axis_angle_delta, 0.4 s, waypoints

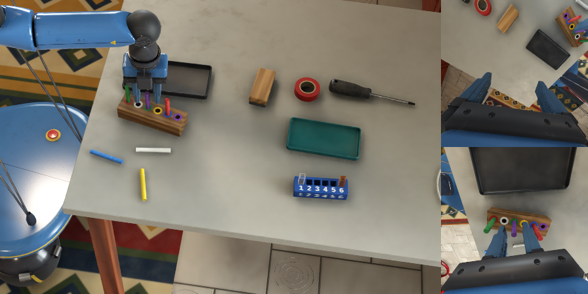R 501 -46 82, 0 0 -100, 96 28 0, 34. L 600 215 271, 2 0 -100, -84 -54 -1, 94. Camera 913 -1014 1424, -13 54 -83, 96 29 4

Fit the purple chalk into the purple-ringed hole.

right position: 0.0 0.0 -2.8; rotation: -0.33 0.94 -0.02 0.1; gripper: 0.7
left position: 0.0 0.0 0.0
